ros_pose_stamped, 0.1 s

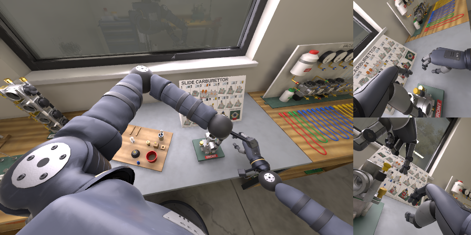R 566 -48 73, 50 51 -70, 63 34 70, 23, tips 15 28 124, 24 66 125, 6 66 126, -10 40 66, -21 39 60. L 488 26 155, 5 0 -100, -100 7 -5, 96, tips 15 12 123, 24 -106 124, 6 -106 125, -10 -40 66, -21 -39 59. Base. Head 32 48. Camera 117 42 632, 56 36 -74, 54 -84 0
right_pose: {position: {x: 0.5662, y: -0.0479, z: 0.0727}, orientation: {x: 0.439, y: 0.811, z: 0.372, w: 0.107}}
right_gripper: {position: 0.0230}
right_thumb: {thumb_x: 0.0147, thumb_y: 0.0278, thumb_z: 0.1241}
right_index: {index_x: 0.0237, index_y: 0.0657, index_z: 0.1251}
right_middle: {middle_x: 0.0060, middle_y: 0.0659, middle_z: 0.1257}
right_ring: {ring_x: -0.0102, ring_y: 0.0403, ring_z: 0.0661}
right_little: {little_x: -0.0212, little_y: 0.0391, little_z: 0.0595}
left_pose: {position: {x: 0.4880, y: 0.0264, z: 0.1549}, orientation: {x: -0.680, y: 0.733, z: -0.018, w: 0.017}}
left_gripper: {position: 0.0960}
left_thumb: {thumb_x: 0.0155, thumb_y: 0.0121, thumb_z: 0.1230}
left_index: {index_x: 0.0240, index_y: -0.1059, index_z: 0.1242}
left_middle: {middle_x: 0.0064, middle_y: -0.1064, middle_z: 0.1250}
left_ring: {ring_x: -0.0099, ring_y: -0.0400, ring_z: 0.0661}
left_little: {little_x: -0.0212, little_y: -0.0395, little_z: 0.0587}
base: {forward: 0.0000, left: 0.0000, turn_left: 0.000}
head: {pan: 0.566, tilt: 0.838}

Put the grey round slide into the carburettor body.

right_pose: {position: {x: 0.5661, y: -0.0478, z: 0.0726}, orientation: {x: 0.439, y: 0.811, z: 0.372, w: 0.107}}
right_thumb: {thumb_x: 0.0142, thumb_y: 0.0280, thumb_z: 0.1241}
right_index: {index_x: 0.0234, index_y: 0.0664, index_z: 0.1250}
right_middle: {middle_x: 0.0053, middle_y: 0.0663, middle_z: 0.1261}
right_ring: {ring_x: -0.0101, ring_y: 0.0403, ring_z: 0.0656}
right_little: {little_x: -0.0216, little_y: 0.0391, little_z: 0.0596}
left_pose: {position: {x: 0.4881, y: 0.0264, z: 0.1553}, orientation: {x: -0.680, y: 0.733, z: -0.018, w: 0.017}}
left_thumb: {thumb_x: 0.0154, thumb_y: 0.0082, thumb_z: 0.1235}
left_index: {index_x: 0.0240, index_y: -0.1053, index_z: 0.1244}
left_middle: {middle_x: 0.0064, middle_y: -0.1045, middle_z: 0.1250}
left_little: {little_x: -0.0209, little_y: -0.0395, little_z: 0.0590}
